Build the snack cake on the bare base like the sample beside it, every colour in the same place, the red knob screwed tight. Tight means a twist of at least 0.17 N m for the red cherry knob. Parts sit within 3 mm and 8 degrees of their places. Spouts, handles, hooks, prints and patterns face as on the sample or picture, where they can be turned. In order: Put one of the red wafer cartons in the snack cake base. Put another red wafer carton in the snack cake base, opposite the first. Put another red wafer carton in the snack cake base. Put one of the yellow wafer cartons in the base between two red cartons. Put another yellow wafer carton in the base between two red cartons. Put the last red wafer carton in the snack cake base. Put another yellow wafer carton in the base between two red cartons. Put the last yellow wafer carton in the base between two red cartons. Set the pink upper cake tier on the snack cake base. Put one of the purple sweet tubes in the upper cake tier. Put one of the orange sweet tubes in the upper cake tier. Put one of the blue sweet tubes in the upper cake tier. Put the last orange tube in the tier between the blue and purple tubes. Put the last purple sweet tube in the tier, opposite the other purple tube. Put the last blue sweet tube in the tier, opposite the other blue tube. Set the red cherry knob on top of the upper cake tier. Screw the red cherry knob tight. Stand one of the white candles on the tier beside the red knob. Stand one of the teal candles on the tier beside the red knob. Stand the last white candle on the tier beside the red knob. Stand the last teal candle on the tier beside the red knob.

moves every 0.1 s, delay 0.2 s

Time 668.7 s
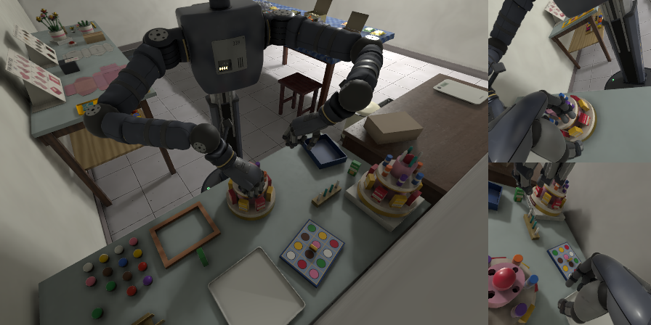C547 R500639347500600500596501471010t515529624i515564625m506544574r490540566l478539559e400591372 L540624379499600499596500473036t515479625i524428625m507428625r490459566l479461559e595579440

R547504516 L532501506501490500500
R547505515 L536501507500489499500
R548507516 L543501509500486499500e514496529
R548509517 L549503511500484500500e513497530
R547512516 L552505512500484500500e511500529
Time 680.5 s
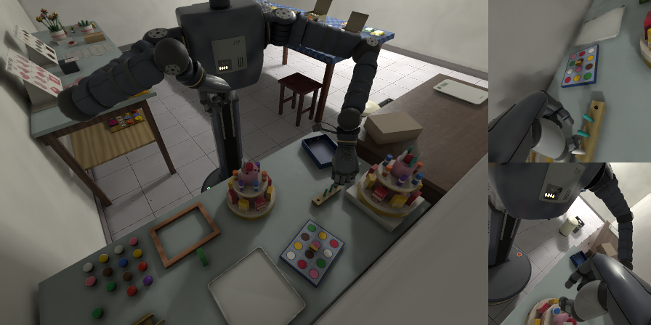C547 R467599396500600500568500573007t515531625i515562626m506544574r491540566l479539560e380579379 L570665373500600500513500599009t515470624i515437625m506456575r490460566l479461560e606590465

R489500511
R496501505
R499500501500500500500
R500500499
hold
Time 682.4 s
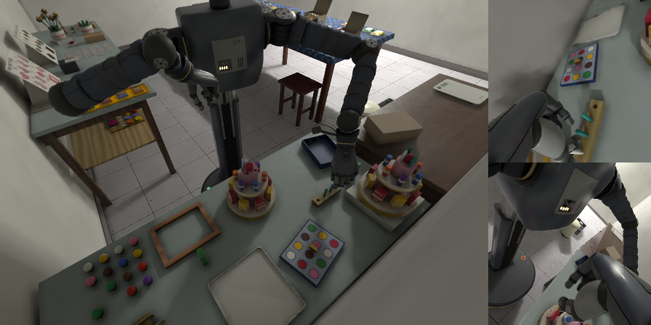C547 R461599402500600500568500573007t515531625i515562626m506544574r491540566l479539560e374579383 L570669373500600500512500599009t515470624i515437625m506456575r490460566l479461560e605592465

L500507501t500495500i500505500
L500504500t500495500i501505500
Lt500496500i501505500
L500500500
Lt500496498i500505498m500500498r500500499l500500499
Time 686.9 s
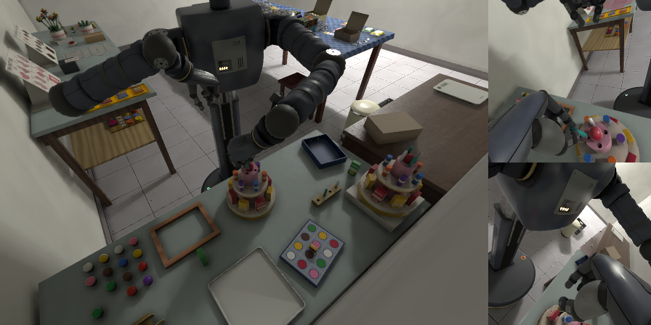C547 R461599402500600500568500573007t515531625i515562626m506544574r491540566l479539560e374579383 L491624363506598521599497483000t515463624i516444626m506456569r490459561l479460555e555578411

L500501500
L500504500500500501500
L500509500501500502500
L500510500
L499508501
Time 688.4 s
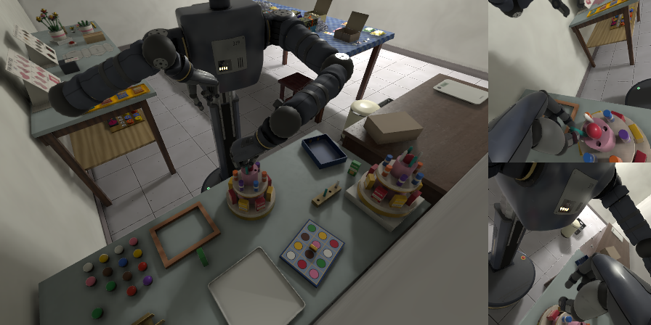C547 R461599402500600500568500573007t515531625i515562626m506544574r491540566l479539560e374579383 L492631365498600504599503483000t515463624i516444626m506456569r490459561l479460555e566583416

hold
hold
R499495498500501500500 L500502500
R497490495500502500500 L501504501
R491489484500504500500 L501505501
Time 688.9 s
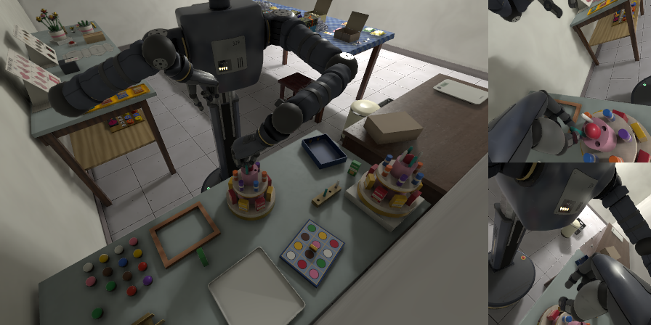C547 R461598401500600500569500573007t515531625i515562626m506544574r491540566l479539560e374579383 L492631365497600502599503483000t515463624i516444626m506456569r490459561l479460555e567584417

R485491474500507500500 L500505500t501496499i500505499
R483494471500508500500 Lt500499500i500502500
R484498473500508500500 L499502500t500501500i500499500
R486500474500508500500e488495511 Lt500502500i500498500
R487501474500508500500 Lt500503500i500496500
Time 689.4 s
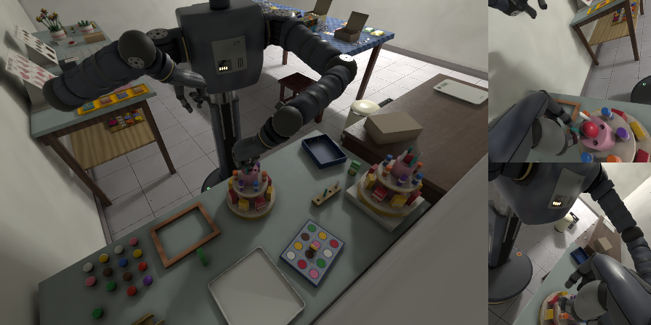C547 R454594390500600500576500565007t515531625i515562626m506544574r491540566l479539560e369578387 L492633365497600502599503483000t515464625i516443626m506456568r490459561l479460555e567585417

R485504472499508500500 L500499500t500504500i499495500
R484508472499508501500 L500497500m500500502r500500502l500500502
R488510480500505501500 L500492500l500501502
R494510491500503500500 L501486500m500500502r500501503l500501503
R499506498 L507480502500499500500i500499499m500500502r500500502
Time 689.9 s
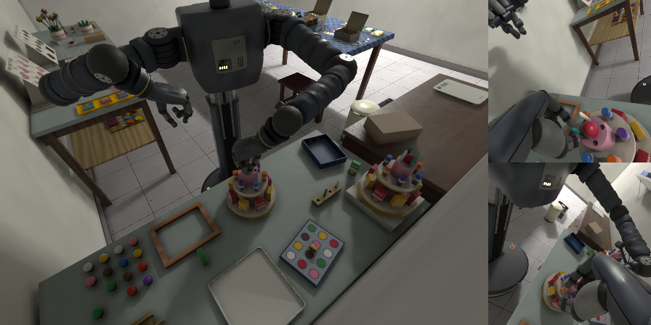C547 R445598375500600500585500553007t515531625i515562626m506544574r491540566l479539560e362577394 L492632365497600502599503483007t515469625i515438626m506456570r491459563l479460557e567584417

L515477504500498500500t500502500i500498499m500500502r500500502l500500502
L530480505500496500500m500500502r499500502
L543486507500495500500m500500502e530491520
L551491509500494500500r500500501e534493526
L553494510500493500500m500501501e533496529
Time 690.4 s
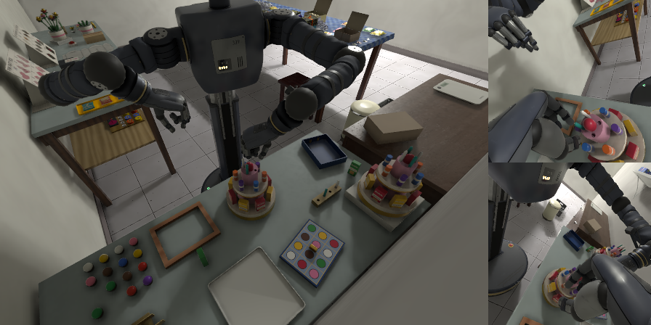C547 R444599374500600500586500551007t515531625i515562626m506544574r491540566l479539560e361578395 L504621367497600501599503489009t515470625i515436625m506456573r490460566l478461559e577579422

L552497510500492499500
L549498509500492499500
L540499507500494499500
L533501506500495500500
L534502506501494500500e513498518
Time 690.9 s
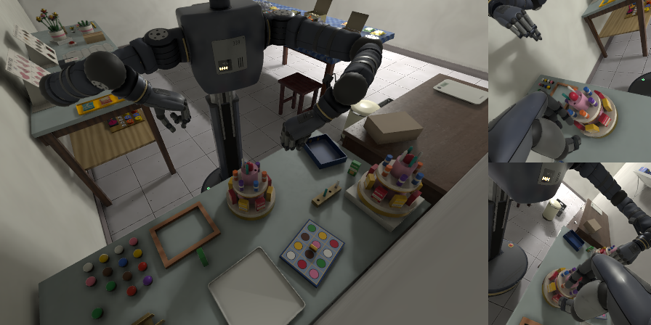C547 R445599375500600500586500551007t515531625i515562626m506544574r491540566l479539560e361578394 L532619371498600500600502503009t515470625i515436625m507457574r490460566l478461559e593578437

L538504507501494499500e514497522
R500500500 L544508508500493499500e514501524
L548514509500491499500e514505527
L548521508500491499500e512506526
L544529508500492499500
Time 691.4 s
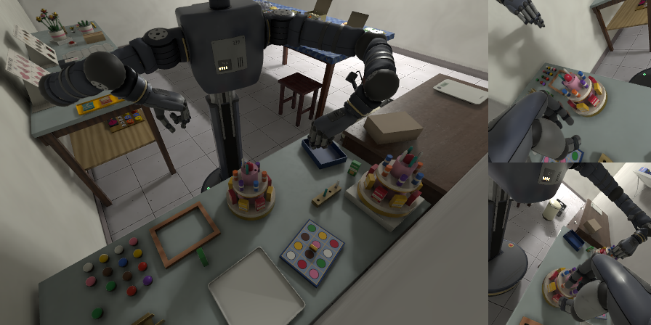C547 R445599374500600500586500551007t515531625i515562626m506544574r491540566l479539560e361578395 L554623374498600500599501516009t515470625i515436625m506457574r490460566l478461559e601579450

L536537506500492499500
L530543505500492499500
L523547504500492499500
L516549503500493500500e499516507
L509547502499495500500
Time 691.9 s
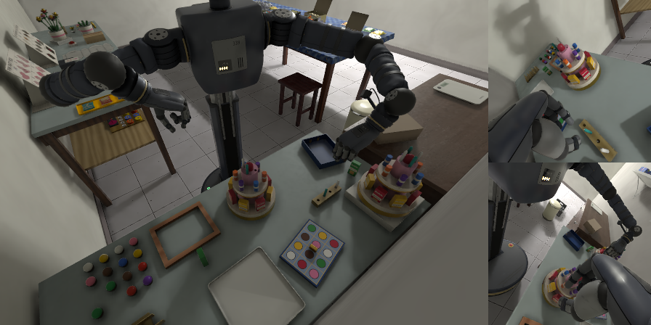C547 R445599374500600500586500551007t515531625i515562626m506544574r491540566l479539560e361578394 L574645377499600500595500532009t515470625i515436625m507457574r490460566l478461559e604587459

L505541501499496499500
L502531501500497499500
L500520500500498499500
L500509500
hold
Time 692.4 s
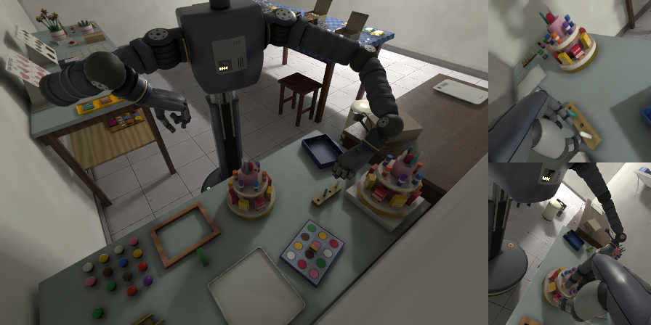C547 R445599374500600500586500551007t515531625i515562626m506544574r491540566l479539560e361578394 L577665378500600500592500539009t515470625i515436625m507457574r490460566l478461559e602595459

hold
hold
L500503499
L499506499
L499510500
L500512500t500495500i500503500
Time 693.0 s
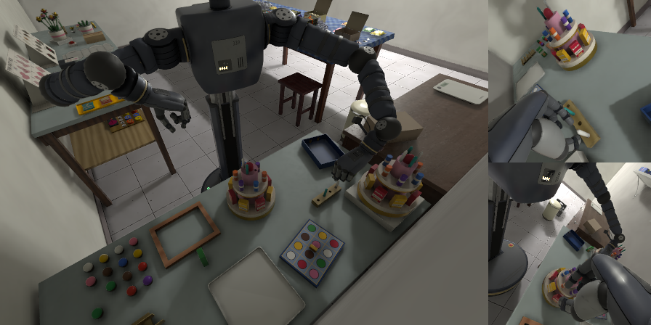C547 R445599374500600500586500551007t515531625i515562626m506544574r491540566l479539560e361578394 L577667377500600500592500539009t515470625i515436625m507457574r490460566l478461559e602596459

L500511500i500504500
L500508500t500495500i500504500
L500505500t500495500i501504500
L500503500t500495500i501504500
Lt500495500i501504500
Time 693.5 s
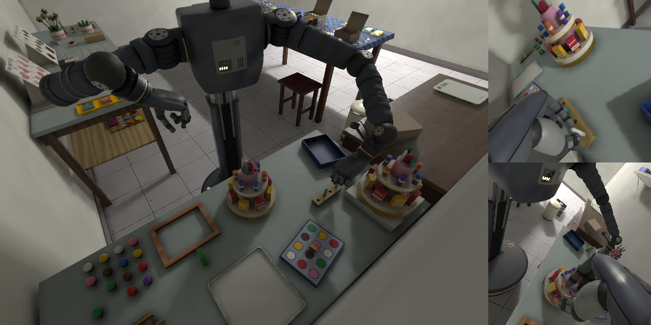C547 R445599374500600500586500551007t515531625i515562626m506544574r491540566l479539560e361578394 L577672377500600500592500539001t515465625i516441625m507457574r490460566l478461559e601599458

Lt500499500i500501500
Lt500496498i500504498m500500499r500500499l500500499
Lm500500497r500500497l500500498
Lt501494498i501506499l501500497
Lm500500497r500500497
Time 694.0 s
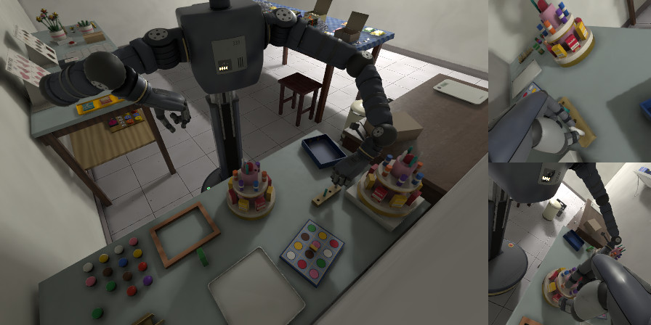C547 R445599374500600500586500551007t515531625i515562626m506544574r491540566l479539560e361578394 L577672377500600500592500539000t515463624i516442625m507457573r490460565l478461558e601599458

Lm500500497l500499498
Lr500499498
L500499500
L500494500
L500486500e503492502
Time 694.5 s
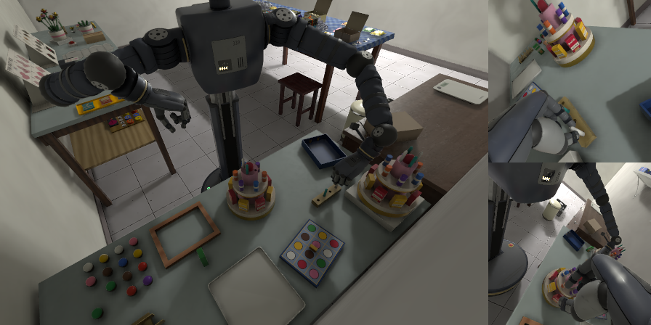C547 R445599374500600500586500551007t515531625i515562626m506544574r491540566l479539560e361578394 L577672377500600500592500539000t515463624i516443626m507457569r490459561l478460555e601599458

L500473500500498501500e506486504
L500462500501496501500e508481507
L498454500502494501500e509477509
L495449499502492502500
L491447498503490502500
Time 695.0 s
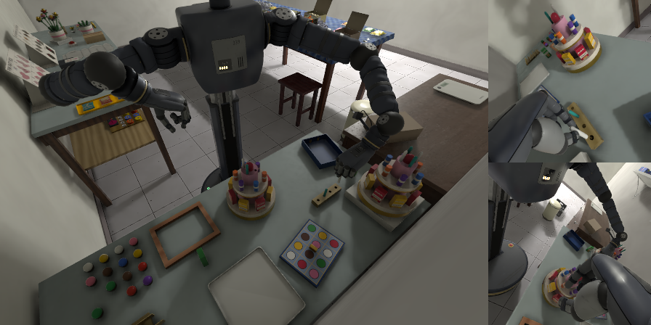C547 R445599374500600500586500551007t515531625i515562626m506544574r491540566l479539560e361578395 L576655377499600501590500544000t515462624i516443626m507457569r490459561l478460555e604590461

L487448497503489502500
L481450496503488502500
L476454496503488503500e502481500
L469459495503487503500e500482495
L462465494503487503500e499482493
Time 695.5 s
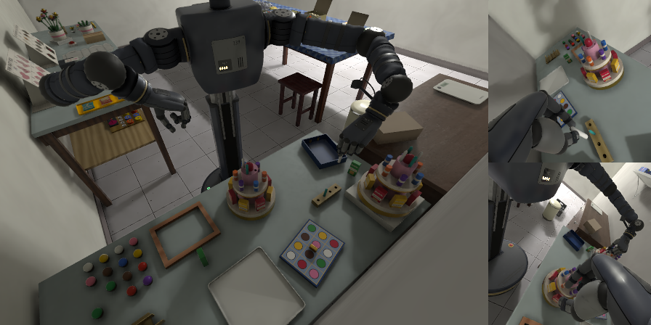C547 R445599374500600500586500551007t515531625i515562626m506544574r491540566l479539560e361578394 L567627376495600506579501562000t515462624i516443626m507457569r490459561l478460555e607579463

L456473492502487504500
L454482492502487504500
L459490493502489503500
L465495494502491503500
L467498495501491503500
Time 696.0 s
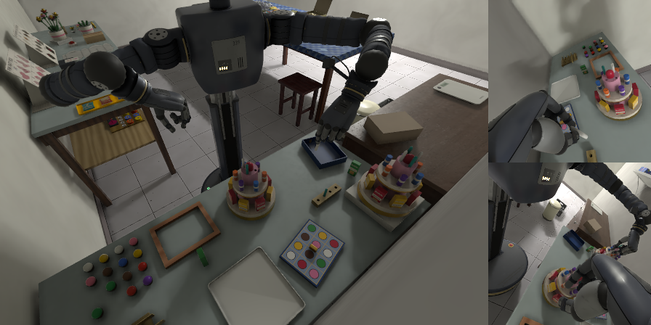C547 R444599374500600500586500551007t515531625i515562626m506544574r491540566l479539560e361578394 L544614373487599508562501579000t515462624i516443626m507457569r490459561l478460555e605573456

L466501495501491502500
L460501493501491503500e489492478
L452502492501490503500
L449505492501489503500
L450508492501490503500
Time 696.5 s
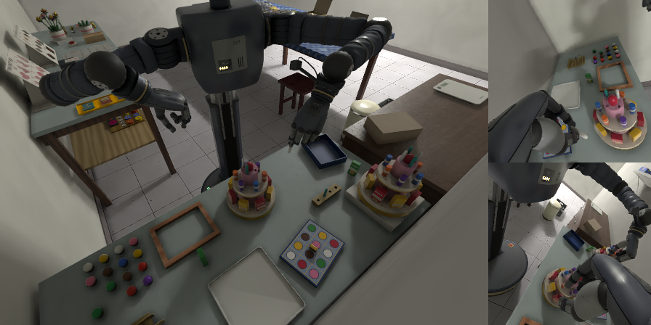C547 R445599374500600500586500551007t515531625i515562626m506544574r491540566l479539560e361577394 L522614370481598508547502588000t515462624i516443626m507457569r490459561l478460555e599569445

L458512493500492503500
L469517496500494502500e485506480
L484518499500496501500e491505489
L496515500
L501508500
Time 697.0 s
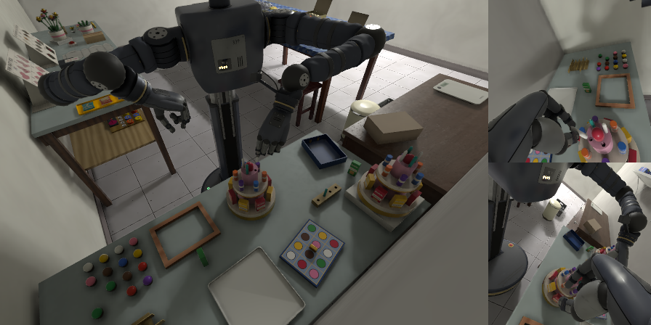C547 R444599374500600500586500551007t515531625i515562626m506544574r491540566l479539560e361577395 L502622368477597506535502594000t515462624i516443626m507457569r490459561l478460555e589571432

hold
hold
hold
L500505502497499501500
L500511503493498501500
L500511503495499501500
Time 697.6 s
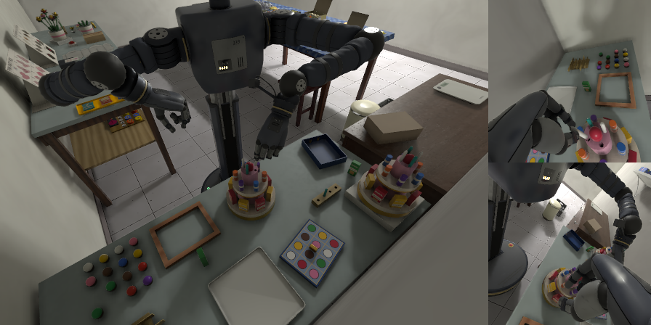C547 R444599374500600500586500551007t515531625i515562626m506544574r491540566l479539560e361577395 L502624367476597505534503594000t515462624i516443626m507457569r490459561l478460555e590573433

L500508501
L500506500
L500504500
L501502500500500499500
L501501500499500498500
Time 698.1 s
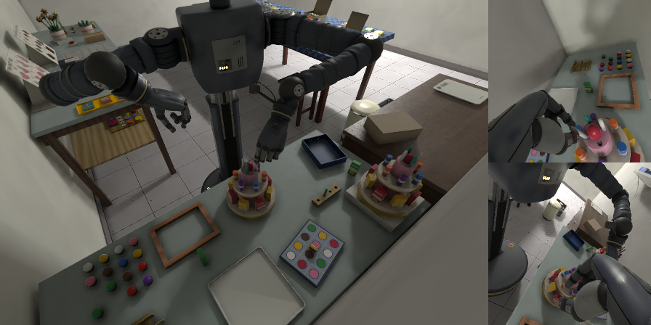C547 R445599374500600500586500551007t515531625i515562626m506544574r491540566l479539560e361577395 L502629368475597500533509594000t515462624i516443626m507457569r490459561l478460555e590577434

L498501501498500494500
L494501502497500490500
L491502502496500488500
L492503503496500488500
L495502502497500493500
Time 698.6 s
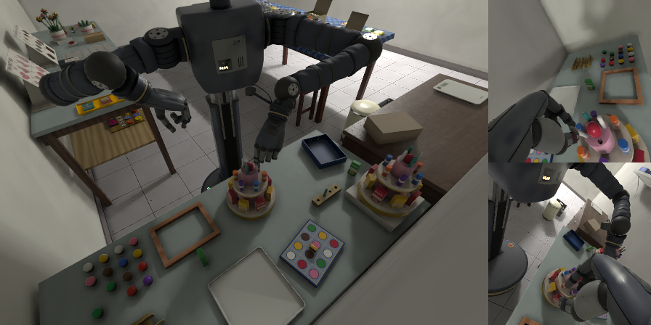C547 R445599374500600500586500551007t515531625i515562626m506544574r491540566l479539560e361577395 L501630368486599496534509594000t515462624i516443626m507457569r490459561l478460555e587576430

hold
hold
hold
hold
L499502500
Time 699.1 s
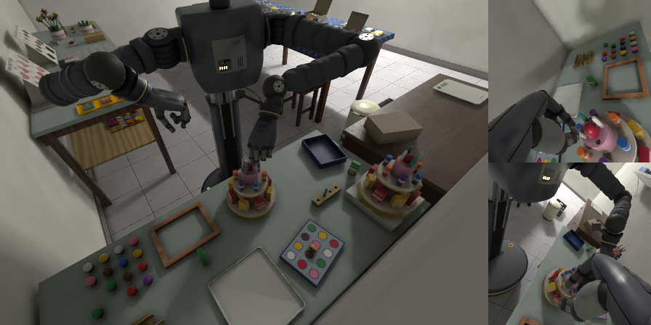C547 R445599374500600500586500551007t515531625i515562626m506544574r491540566l479539560e361577395 L499631369494599492535510593000t515462624i516443626m507457569r490459561l478460555e585575428

L499504500
L500505501
L501505501t501496499i500504498
L500503500t500499500i500501500
L500501500t500501500i500499500
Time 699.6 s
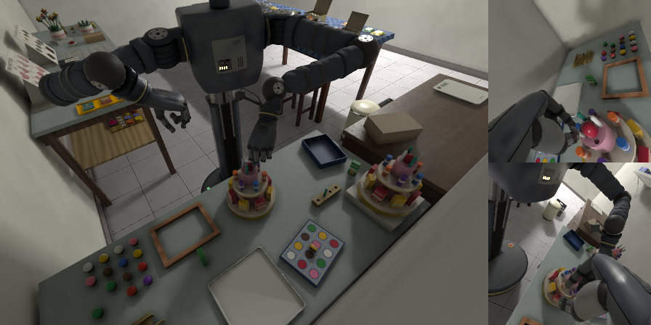C547 R445599374500600500586500551007t515531625i515562626m506544574r491540566l479539560e361577395 L499632369494600492535510593000t515462624i516443626m507457569r490459561l478460555e585576428

Lt500502500i500498500
L500500500t500503500i500497500
Lt500504500i500495500
L500498500t500504500i499496500m500500502r500500502l500500502
L500492500r500501503l501501503
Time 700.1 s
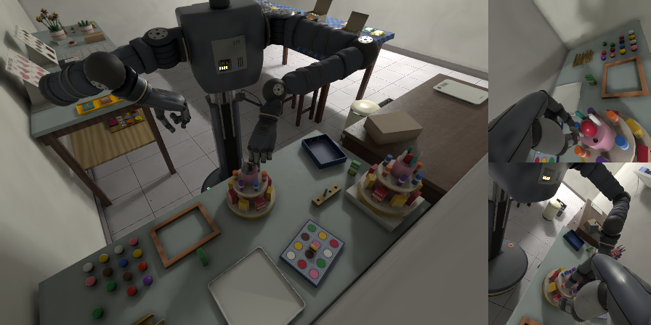C547 R445599374500600500586500551007t515531625i515562626m506544574r491540566l479539560e361577395 L499633369494599492535510593002t515465625i516440626m507457569r490459561l478460555e585577428

L501485500m500500502e501486500
L505475500500502499500m500500502r500500502l500501502
L512468501501505499500t500502500i500499500m500500502r500500502
L527469501501509500500m500500502l500500501
L542476501501512500500m500500502
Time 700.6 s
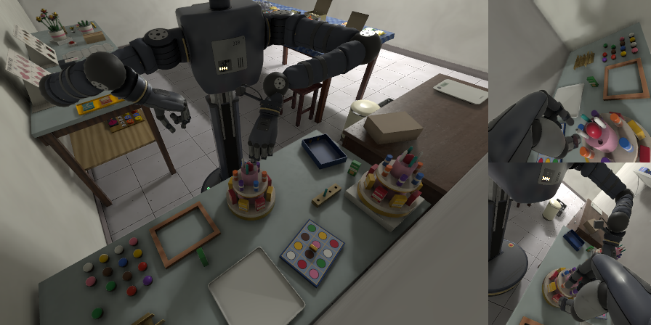C547 R444599374500600500586500551007t515531625i515562626m506544574r491540566l479539560e361578394 L500627369494600492536510593007t515468625i515437626m507457571r491460564l479461558e585571429

L551484501501513500500
L551491501501514499500
L544496501501513499500
L535499500501511499500
L532502500501511499500e508504515
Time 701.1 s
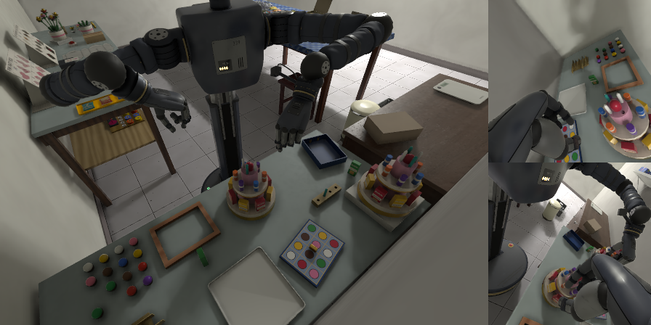C547 R445599374500600500586500551007t515531625i515562626m506544574r491540566l479539560e361578394 L525615369494600495557507582009t515470625i515436626m507457574r491460566l479461559e600566447

L533505501501512499500
L539511501501514498500
L544520501501516498500
L541531501500517498500
L535539500500517498500
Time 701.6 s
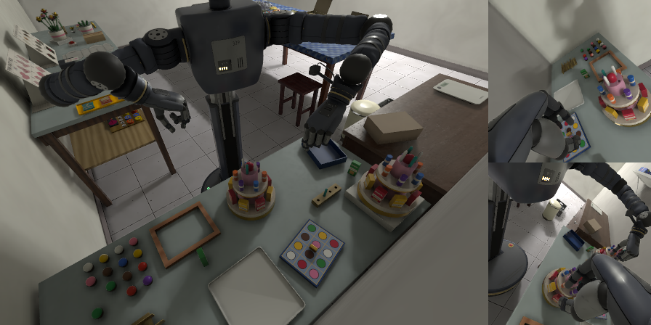C547 R444599374500600500586500551007t515531625i515562626m506544574r491540566l479539560e361578394 L542617369495600498573505568009t515470625i515436626m507457574r491460566l479461559e603570453

L527545500500517498500e496520494
L519549501500517498500
L513551501500515498500
L509551500500514498500
L506547500500512498500
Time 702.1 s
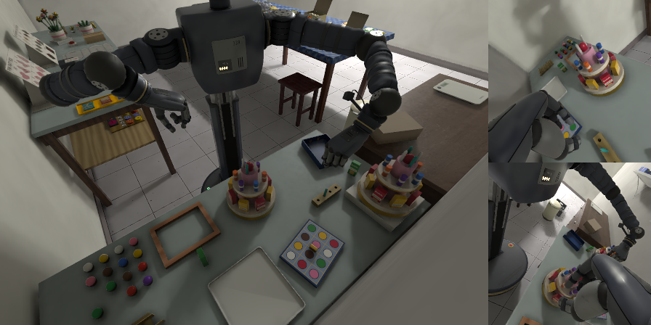C547 R445599374500600500586500551007t515531625i515562626m506544574r491540566l479539560e361578394 L561642368498600500592502539009t515470625i515436626m507457574r491460566l479461559e601586451

L503540500500509499500e489516488
L501530500500506499500
L500520500500503499500
L500510501
hold
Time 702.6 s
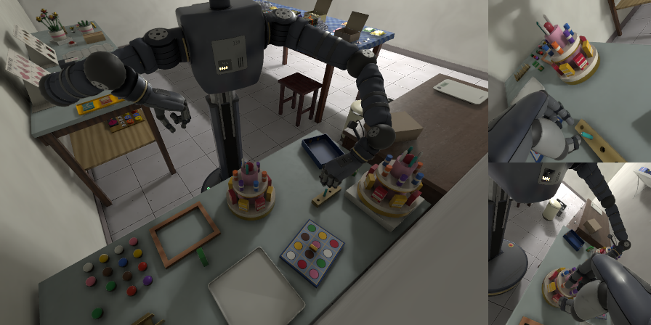C547 R445599374500600500586500551007t515531625i515562626m506544574r491540566l479539560e361578394 L563664368499600500597501522009t515470625i515436626m507457574r491460566l479461559e595595445

hold
hold
L500502499
L500506499
L499510500
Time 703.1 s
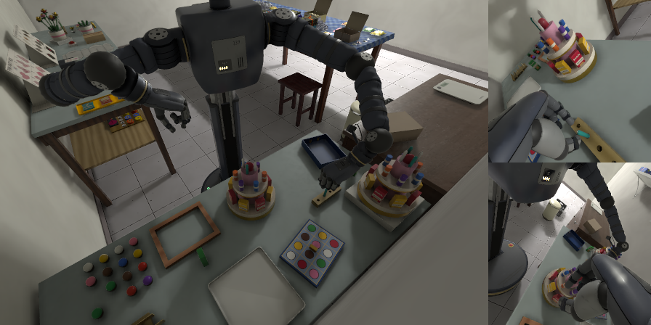C547 R445599374500600500586500551007t515531625i515562626m506544574r491540566l479539560e361578394 L563665368500600500597500522009t515470625i515436626m507457574r491460566l479461559e595595445

L500512500t500495500i500506500
L500511500t500494500i500507500
L500508500t500494500i501507500
L500505500t500494500i501507500
L500503500t500495500i501507500
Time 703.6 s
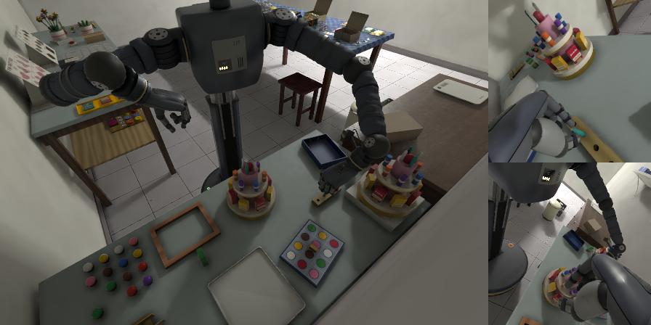C547 R445599374500600500586500551007t515531625i515562626m506544574r491540566l479539560e361578394 L563671368500600500597500522001t515465625i516442626m507457574r491460566l479461559e593598444

Lt501497499i501505498
Lt501496498i501506497m500500498r499500498l500500498
Lt501495498i501505498m500500497r499500497
Lm500500497l501500497
Li500504499m500500497r500500497l501499498
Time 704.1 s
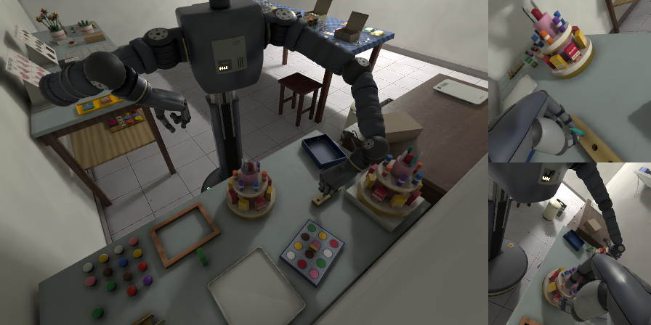C547 R445599374500600500586500551007t515531625i515562626m506544574r491540566l479539560e361578394 L563672368500600500597500522000t515464625i516445626m507457572r490460564l478461558e593599444

hold
hold
L500494500
L500486500
L500475500499501500500
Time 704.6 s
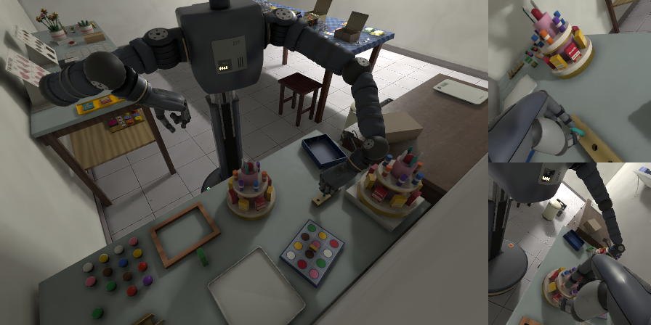C547 R445599374500600500586500551007t515531625i515562626m506544574r491540566l479539560e361578394 L563671368500600500597500522000t515464625i516444626m507457569r490460561l479460556e593598444

L500466501499502500500e509481504
L498457501499503500500
L496452501498504500500
L493450501498504500500
L490450502498505500500e505478501
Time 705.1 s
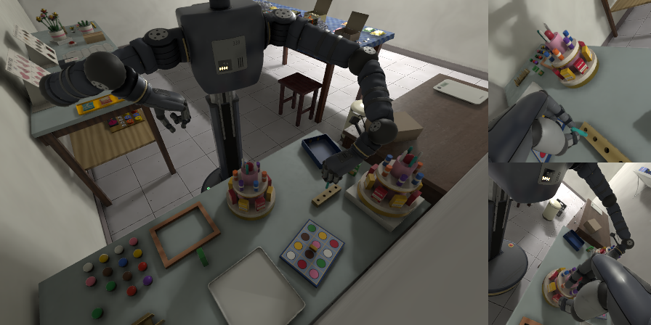C547 R445599374500600500586500551007t515531625i515562626m506544574r491540566l479539560e361578394 L562651368500600497598501518000t515464625i516444626m507457569r490460561l479460556e598589446

L486452502497506501500e504477501
L481454502497506501500
L474458503497506500500
L468462504497506500500
L462469504497506501500
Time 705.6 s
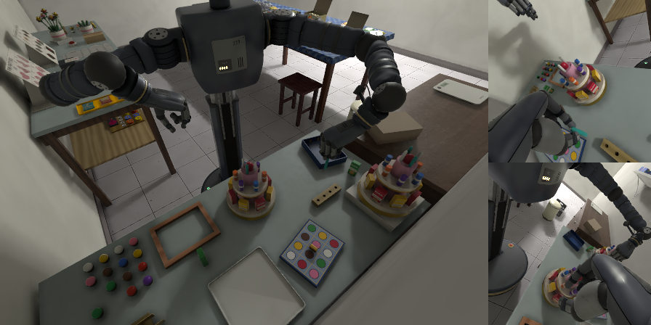C547 R445599374500600500586500551007t515531625i515562626m506544574r491540566l479539560e361578394 L553625370499600492600502507000t515464625i516444626m507457569r490460561l479460556e600578447

L458478505498506501500e495490491
L460487505498506501500e494492489
L464494504498505501500
L467498504498504501500
L469499504498504501500
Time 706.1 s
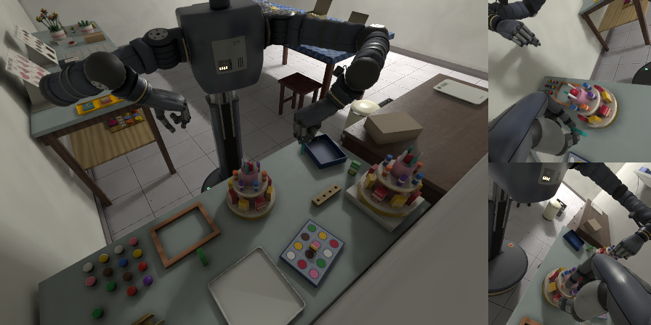C547 R444599374500600500586500551007t515531625i515562626m506544574r491540566l479539560e361578394 L531614373497599487600503496000t515464625i516444626m507457569r490460561l479460556e597574442

L462502504498504501500
L455503505497504501500e488499484
L452505506497505501500e484499480
L453508506498505501500e483501480
L462513504498504501500
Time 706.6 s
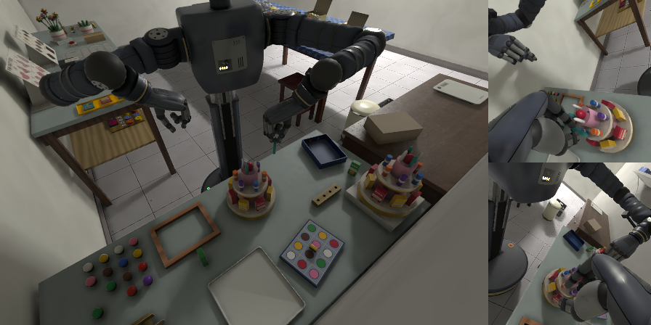C547 R445599374500600500586500551007t515531625i515562626m506544574r491540566l479539560e361578394 L512615375495598483599504488000t515464625i516444626m507457569r490460561l479460556e592574436

L474516503
L487517502
L497513501
L501507501
hold
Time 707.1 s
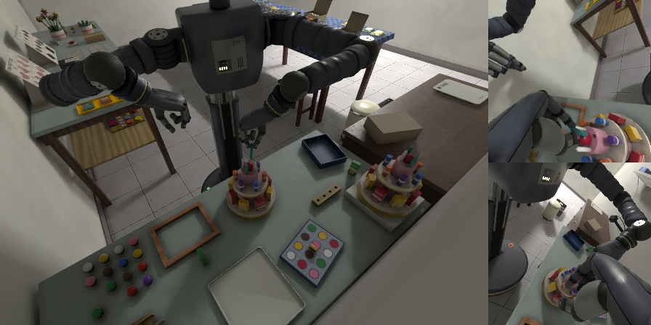C547 R445599374500600500586500551007t515531625i515562626m506544574r491540566l479539560e361578394 L496623378493598482599504484000t515464625i516444626m507457569r490460561l479460556e585577428

L500500500
L500500500500501500500
hold
hold
L500504499
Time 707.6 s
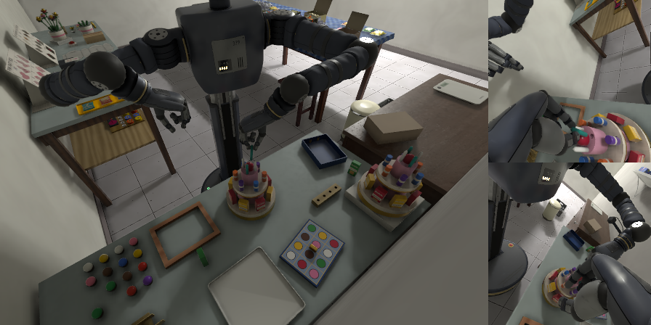C547 R445599374500600500586500551007t515531625i515562626m506544574r491540566l479539560e361578394 L496624378493598482598504483000t515464625i516444626m507457569r490460561l479460556e585578428

L500509498
L500510499
L500508500
L500506501
L500504501
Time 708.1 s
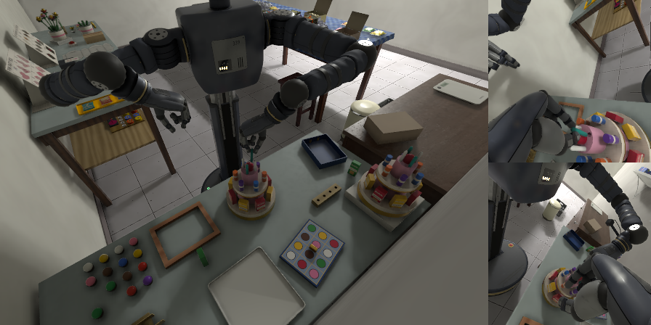C547 R445599374500600500586500551007t515531625i515562626m506544574r491540566l479539560e361578394 L496628377493598482598504483000t515464625i516444626m507457569r490460561l479460556e584580428

L500502501501499499500
L500501501502499499500
L499500498506500498500
L498501495510500497500
L497503492512500496500
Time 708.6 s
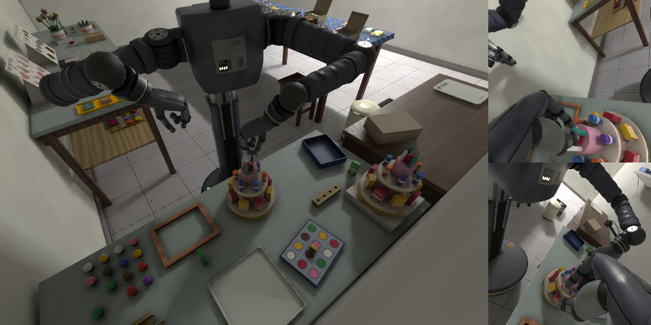C547 R445599374500600500586500551007t515531625i515562626m506544574r491540566l479539560e361578394 L497629378494599485599503484000t515464625i516444626m507457569r490460561l479460556e584580428

L497505492511500496500e481496484
L498503495507500497500
hold
hold
hold
